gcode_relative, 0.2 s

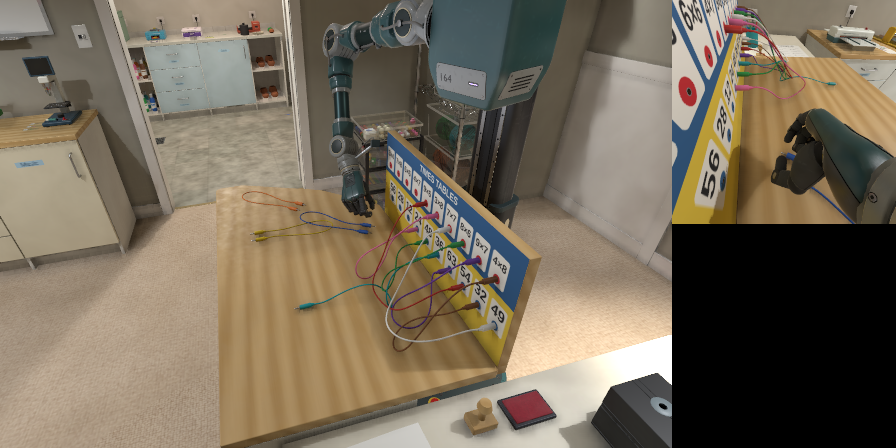R 162 -207 63, -34 36 -87, 72 69 1, 12, tips 17 28 106, 18 66 108, 6 44 74, -10 40 66, -21 39 60. Base. Camera 771 601 689, -43 -72 -55, -85 53 -4

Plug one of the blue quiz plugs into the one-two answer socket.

G91 G1 X-3.1 Y-19.7 Z-19.5 A0.5 B0.7 C-1.9 S12.5
